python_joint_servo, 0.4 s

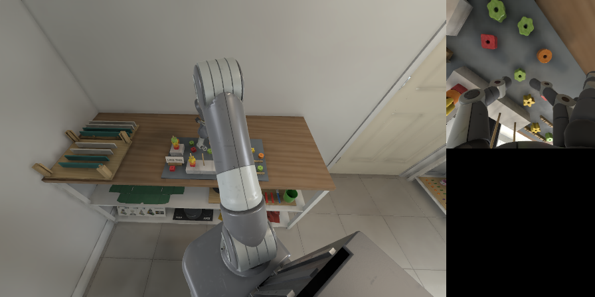R joints 15 35 -4 101 -11 51 49, 590 -174 70, 0 0 -100, 13 -99 0, 36, tips 0 -31 176, 30 125 157, 0 29 178, -30 122 159. Torso joints 701. Base. Head -33 49. Camera 5 114 788, 55 -36 -75, -55 -84 0
arm.servo_j([0.263, 0.615, -0.068, 1.756, -0.184, 0.897, 0.850])
arm.gripper.move(0.036)
arm.move_thumb(0.000, -0.031, 0.176)
arm.move_index(0.030, 0.125, 0.157)
arm.move_middle(0.000, 0.029, 0.178)
arm.move_ring(-0.030, 0.122, 0.159)
torso.move(0.701)
base.move(0.000, 0.000, 0.000)
head.move(-0.578, 0.854)

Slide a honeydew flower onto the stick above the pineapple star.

arm.servo_j([0.290, 0.673, -0.034, 1.761, -0.186, 0.821, 0.852])
arm.move_ring(-0.030, 0.125, 0.156)
head.move(-0.577, 0.854)
